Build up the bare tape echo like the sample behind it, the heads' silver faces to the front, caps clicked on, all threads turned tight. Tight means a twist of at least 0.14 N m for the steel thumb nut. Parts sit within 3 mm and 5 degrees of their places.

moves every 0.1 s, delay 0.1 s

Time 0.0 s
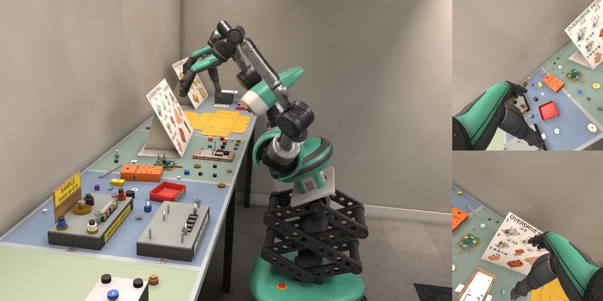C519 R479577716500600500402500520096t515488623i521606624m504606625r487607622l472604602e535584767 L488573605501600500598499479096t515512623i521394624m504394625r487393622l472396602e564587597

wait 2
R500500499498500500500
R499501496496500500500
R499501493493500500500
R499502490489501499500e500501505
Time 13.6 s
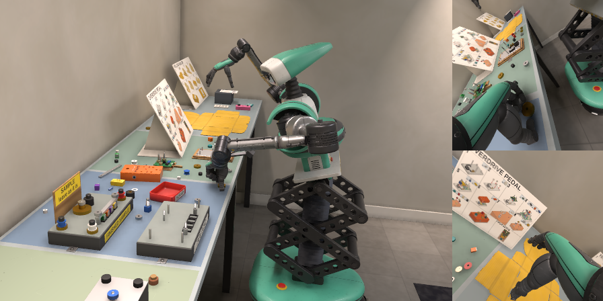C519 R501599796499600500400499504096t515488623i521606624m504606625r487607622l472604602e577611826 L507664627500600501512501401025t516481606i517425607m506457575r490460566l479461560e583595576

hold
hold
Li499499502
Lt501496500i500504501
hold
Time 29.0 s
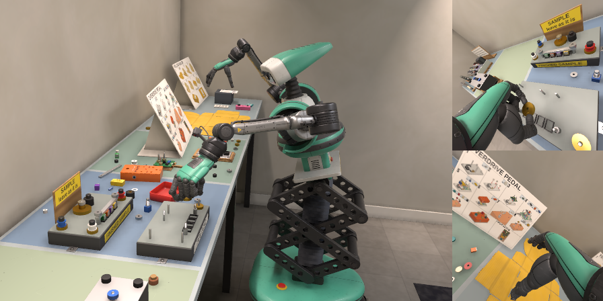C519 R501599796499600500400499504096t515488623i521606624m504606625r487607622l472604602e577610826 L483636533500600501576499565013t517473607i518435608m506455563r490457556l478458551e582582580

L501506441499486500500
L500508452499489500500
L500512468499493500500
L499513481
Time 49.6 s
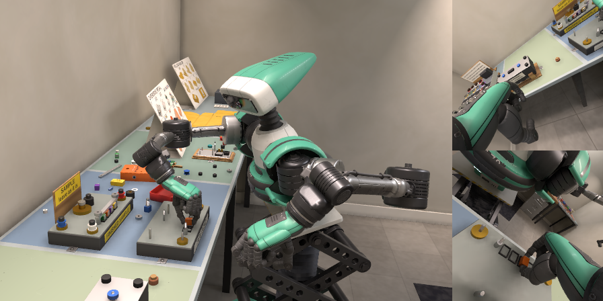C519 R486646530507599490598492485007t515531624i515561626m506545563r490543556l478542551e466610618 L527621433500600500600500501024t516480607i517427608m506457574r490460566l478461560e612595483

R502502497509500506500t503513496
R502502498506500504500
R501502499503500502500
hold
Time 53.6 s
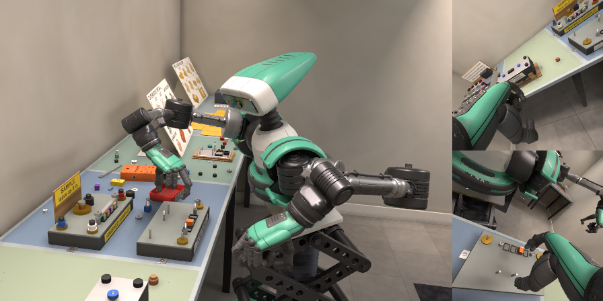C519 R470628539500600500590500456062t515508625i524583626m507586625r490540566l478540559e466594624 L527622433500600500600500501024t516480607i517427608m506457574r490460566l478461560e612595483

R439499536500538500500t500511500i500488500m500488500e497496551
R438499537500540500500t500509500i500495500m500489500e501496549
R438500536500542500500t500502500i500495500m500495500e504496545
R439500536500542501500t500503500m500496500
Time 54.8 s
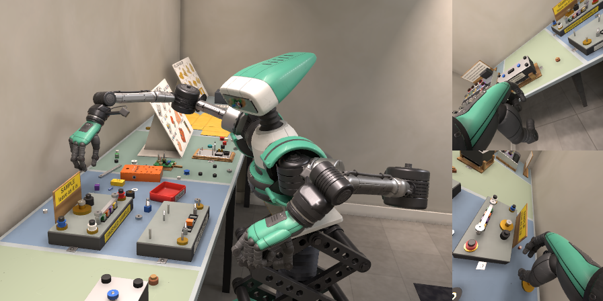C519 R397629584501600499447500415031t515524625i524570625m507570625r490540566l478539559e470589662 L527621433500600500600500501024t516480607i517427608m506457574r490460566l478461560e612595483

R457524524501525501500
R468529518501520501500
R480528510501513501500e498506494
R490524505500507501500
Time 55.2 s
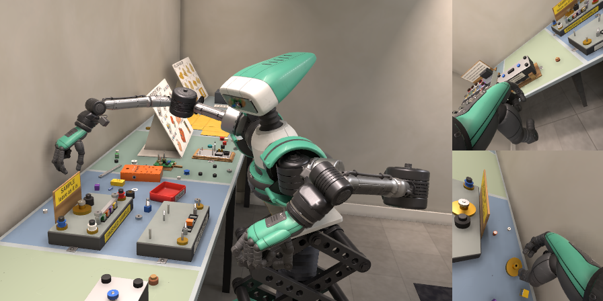C519 R381638594501600500422500437031t515524625i524570625m507570625r490540566l478539559e468592658 L527621433500600500600500501024t516480607i517427608m506457574r490460566l478461560e612595483

R496516501
R499510500
R500504499
hold
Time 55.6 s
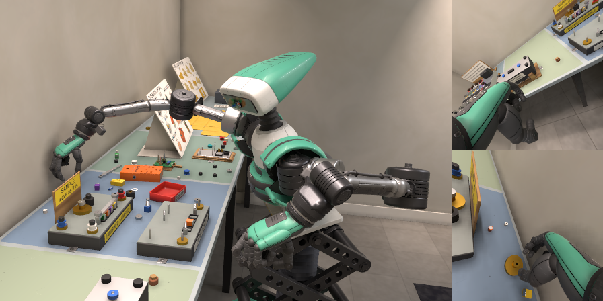C519 R379644595500600499420500440031t515524625i524570625m507570625r490540566l478539559e467594657 L527621433500600500600500501024t516480607i517427608m506457574r490460566l478461560e612595483

hold
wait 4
R500507500
R499514500
R499521500
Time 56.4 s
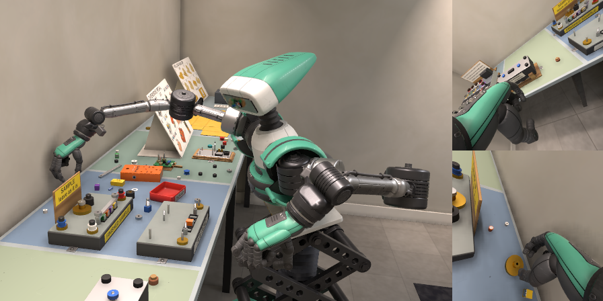C519 R379645594500600499420499440031t515524625i524570625m507570625r490540566l478539559e467594657 L527621433500600500600500501024t516480607i517427608m506457574r490460566l478461560e612595483

R499520500
R501519500
R501515500
R500509500
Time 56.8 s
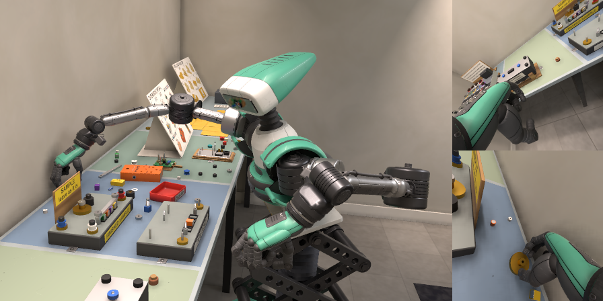C519 R379653594500600500420500440031t515524625i524570625m507570625r490540566l478539559e467598657 L527621433500600500600500501024t516480607i517427608m506457574r490460566l478461560e612595483

hold
hold
hold
Rt500506500i500495500m500495500
hold
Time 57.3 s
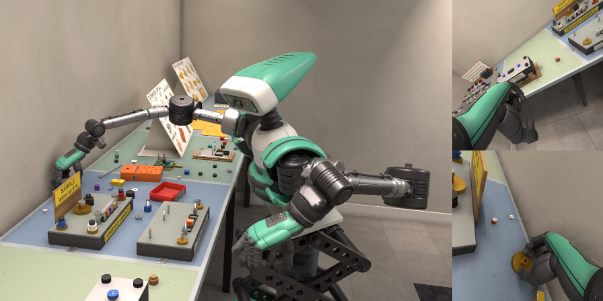C519 R379655594500600499420499440031t515524625i524569625m507570625r490540566l478539559e466599657 L527621433500600500600500501024t516480607i517427608m506457574r490460566l478461560e612595483

Rt500502500i500495500
R500501500i500495500m500495500
Ri500495500m500495500
Ri500495500m500495500
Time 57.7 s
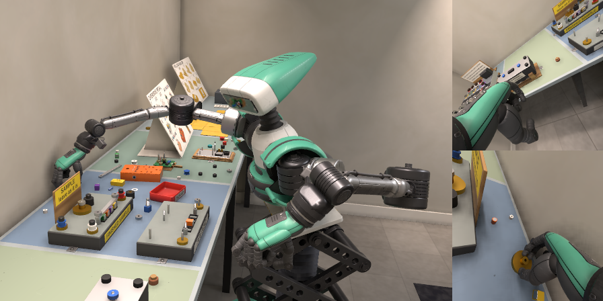C519 R378655594500600499420499440024t515525625i524564626m507563625r490540566l478539559e467599657 L527621433500600500600500501024t516480607i517427608m506457574r490460566l478461560e612595483

Ri500494500m500495500
Ri500494500m500495500
Ri500494500m500495500
Rt501505499i500498499m500499500
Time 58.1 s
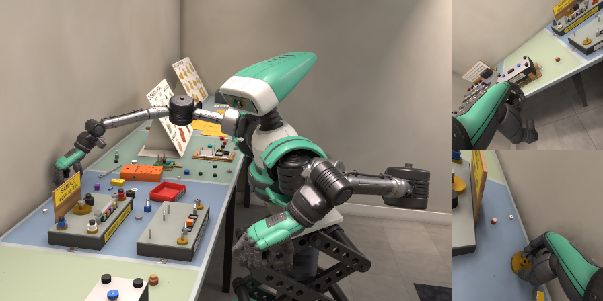C519 R378655594500600499420499440019t514524625i524558626m507558626r490540566l478539559e467599657 L527621433500600500600500501024t516480607i517427608m506457574r490460566l478461560e612595483

Rt501512498i499496498m499497498r500500499l501501499
Rt501512497i499496498m499497498r500500497l501501498
R501496500t501512497i499494498m500496498l501500497
R501486499t501511497i498493498m500496498r500500497l500500497e501490499
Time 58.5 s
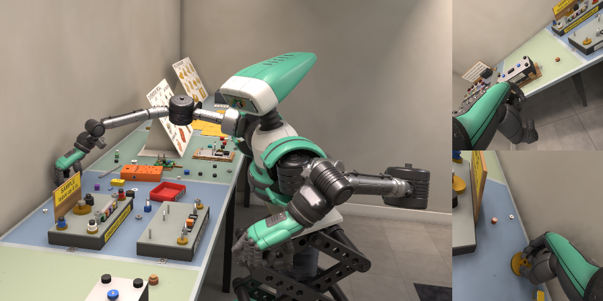C519 R379655594500600499420500440011t515530624i524557625m506556624r490540564l479539558e466599657 L527621433500600500600500501024t516480607i517427608m506457574r490460566l478461560e612595483

R503474498m500495498r500500497
R507465495500499500500t501512497i498491497r500500497l500501498
R515462491500498500500t502513496i498490496m500495498l500501498
R523460486500497500500t502515496i498489496m500495498r500501498
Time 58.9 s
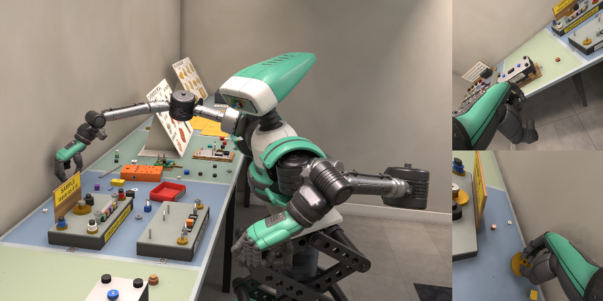C519 R380646593500600500420500440009t515531624i524557626m506554624r490540561l479540555e467595658 L527621433500600500600500501024t516480607i517427608m506457574r490460566l478461560e612595483

R533462480500497500500t502516495m500494497r500501498l500501498
R542466473500496500500t502517495i497488496r500501498e510475508 Le500501500
R551474468500495500500t503519494i497487495m499493497r500501498l500501498e510475506
R556481464500495500500e509478503
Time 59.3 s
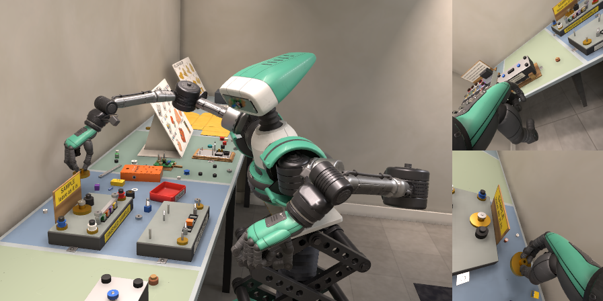C519 R394632584500600500423499436008t514532624i524556626m507554624r490541559l478541553e471586661 L527621433500600500600500501024t516480607i517427608m506457574r490460566l478461560e612595483

R560487462500495499500t503520493i497485494m499492496r499501498e508481500
R562492461500494499500e507483497
R563495461500494499500t504520493m500495498l500500499e506483493
R563497460500494500500e505484490
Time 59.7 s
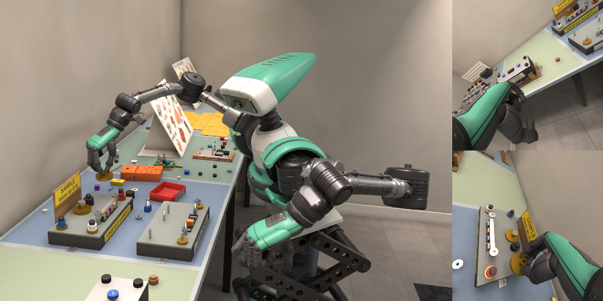C519 R418628569500600500428500430005t513534623i526556626m506551623r490542557l478541552e474578662 L527622433500600500600500501024t516480607i517427608m506457574r490460566l478461560e612595483

R563497461500495500500i494484493m500497499r500501499e505482484
R563498461500495499500e504483479
R561499461500495499500e504483475
R559500462500495499500e504485472
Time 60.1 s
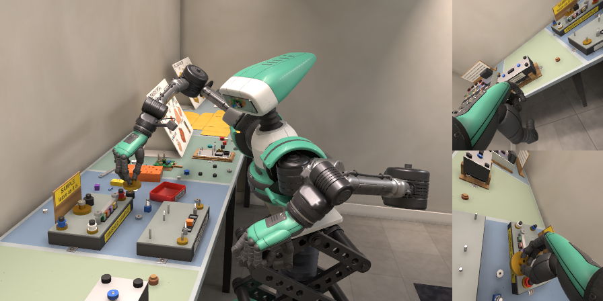C519 R443627553500600500433500425005t514533624i524557626m506550623r490543556l478541551e476571656 L527621433500600500600500501024t516480607i517427608m506457574r490460566l478461560e612595483

R554502466499496500500e505486471
R547505472499497500500e505489473
R535508479i497482493m500499500e504492478
R522511486500499499500
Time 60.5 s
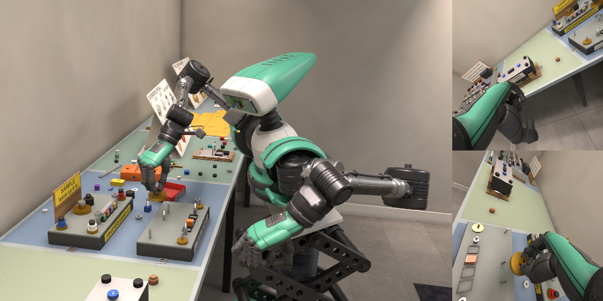C519 R463629539499600500437499422005t515533624i523557626m506550623r490543556l478541551e478565644 L527621433500600500600500501024t516480607i517427608m506457574r490460566l478461560e612595483

R511510493
R504508497
R501504500
Rt505519494i495481492
